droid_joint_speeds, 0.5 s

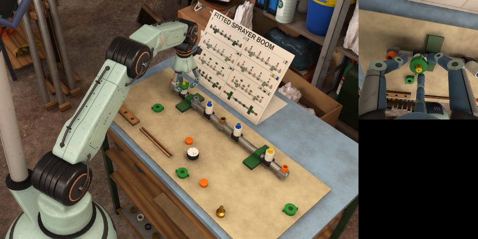R joints -20 47 58 -2 68 133, 596 222 90, 0 1 -100, -37 -93 0, 48, tips 0 -34 147, 30 11 146, -22 21 146. Torso joints 280. Base. Camera -195 -682 1104, 46 54 -71, 76 -65 0

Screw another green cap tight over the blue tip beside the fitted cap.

[0.00, -0.03, -0.03, 0.00, 0.06, 0.00, 0.61, 0.000, 0.000, 0.000, -0.004, 0.002, 0.000, -0.004, -0.006, 0.001, 0.000, 0.000, 0.000, 0.000]
